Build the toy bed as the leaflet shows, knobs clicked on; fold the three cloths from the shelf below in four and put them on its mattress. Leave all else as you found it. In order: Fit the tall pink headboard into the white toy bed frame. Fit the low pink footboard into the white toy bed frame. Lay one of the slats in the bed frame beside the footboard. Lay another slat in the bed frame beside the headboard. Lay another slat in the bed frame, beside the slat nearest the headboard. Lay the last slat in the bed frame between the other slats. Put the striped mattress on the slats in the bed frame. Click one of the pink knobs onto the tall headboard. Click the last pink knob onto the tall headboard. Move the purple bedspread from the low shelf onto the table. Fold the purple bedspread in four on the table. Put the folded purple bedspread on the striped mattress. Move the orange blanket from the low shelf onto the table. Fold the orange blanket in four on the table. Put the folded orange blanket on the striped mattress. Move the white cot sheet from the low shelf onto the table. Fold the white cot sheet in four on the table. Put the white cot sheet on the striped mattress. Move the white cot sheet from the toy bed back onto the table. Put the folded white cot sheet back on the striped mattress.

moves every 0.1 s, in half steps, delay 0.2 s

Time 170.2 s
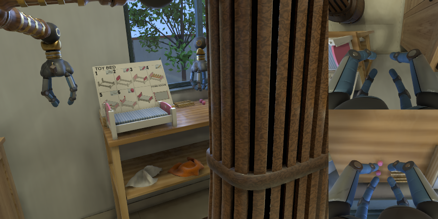C515 R556565613500600499410500543044t500468679i531500678m500531679r469500678e649488566 L382543489500600500458500409061t500540678i540500679m500459679r460500678e390458385

R503536502
R503528499
R502516497
R502506497
R503500499
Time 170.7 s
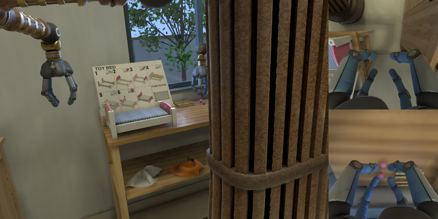C515 R557574616500600499410500543044t500468679i531500678m500531679r469500678e648492565 L382543489500600500458500409061t500540678i540500679m500459679r460500678e390458385

hold
hold
R503502499
R503508499
R503514499
R501518498e493504500
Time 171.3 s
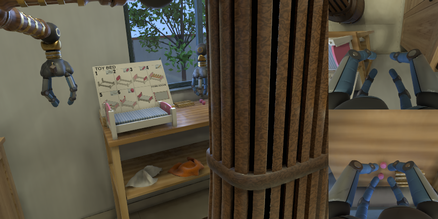C515 R558574616500600500410500543044t500468679i531500678m500531679r469500678e648493565 L382543489500600500458500409061t500540678i540500679m500459679r460500678e390458385

R501524498e493506500
R503528499
R504530498
R504530498
R504526498
